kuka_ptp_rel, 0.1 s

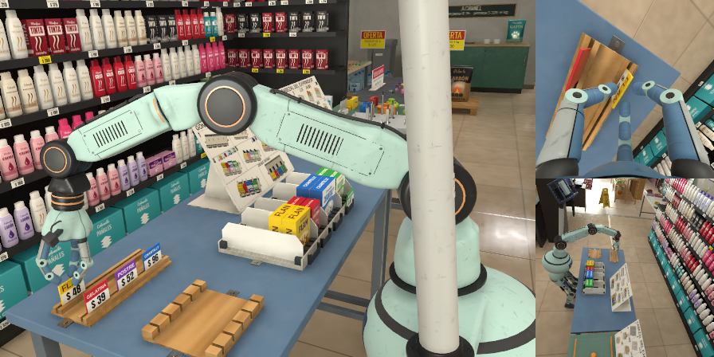R joints -23 55 52 6 60 13, 614 303 68, 5 17 -98, 99 11 7, 25, tips 0 -21 147, 18 10 146, -18 11 147. Torso joints 279. Base. Camera -170 755 565, 50 -79 -35, -85 -53 -3

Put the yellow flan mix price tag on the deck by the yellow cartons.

PTP_REL {A1 -0.01, A2 -0.01, A3 0.21, A4 0.01, A5 -0.22, A6 -0.02}
GRIP(15.9)
